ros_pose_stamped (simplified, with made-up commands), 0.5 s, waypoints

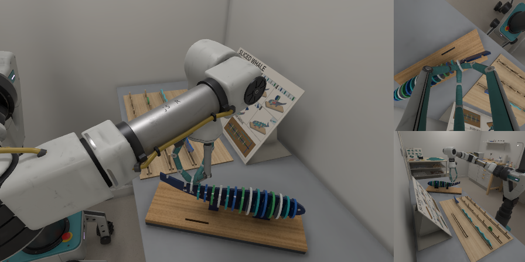R 537 -389 981, -5 4 -100, -6 100 4, 1, tips 0 -6 199, 9 5 200, -4 2 199. Base. Camera 386 -779 1429, 29 76 -59, 95 -32 5
pose: {position: {x: 0.5367, y: -0.3885, z: 0.9808}, orientation: {x: 0.031, y: -0.999, z: -0.019, w: 0.025}}
gripper: {position: 0.0009}
thumb: {thumb_x: 0.0000, thumb_y: -0.0058, thumb_z: 0.1987}
index: {index_x: 0.0087, index_y: 0.0049, index_z: 0.1997}
middle: {middle_x: -0.0045, middle_y: 0.0015, middle_z: 0.1986}
base: {forward: 0.0000, left: 0.0000, turn_left: 0.000}

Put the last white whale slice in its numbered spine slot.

pose: {position: {x: 0.5373, y: -0.3886, z: 0.9720}, orientation: {x: 0.030, y: -0.999, z: -0.018, w: 0.022}}
gripper: {position: 0.0056}
thumb: {thumb_x: 0.0000, thumb_y: 0.0057, thumb_z: 0.1945}
index: {index_x: -0.0075, index_y: -0.0059, index_z: 0.1927}
middle: {middle_x: 0.0106, middle_y: -0.0064, middle_z: 0.1919}
base: {forward: -0.0002, left: 0.0002, turn_left: 0.000}
